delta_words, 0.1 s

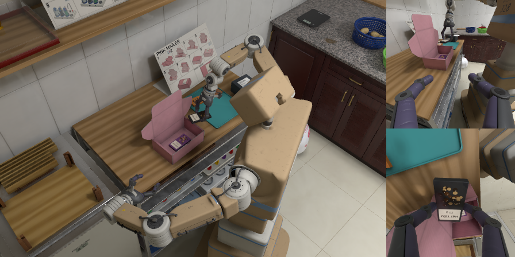R 36 1360 1306, -28 95 -12, 40 0 -92, 50, tips 0 -35 146, 0 32 146. L -188 1317 875, 49 31 82, 86 0 -51, 70, tips 0 44 146, 0 -43 147. Base. Camera 1484, 0 75 67, 100 0 0

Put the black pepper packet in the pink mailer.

R left 45 up 2 near 38 ccw 10 close 14t500509498i500486497 L right 0 tipaway 0 close 1t500499500i500500500 B500500500
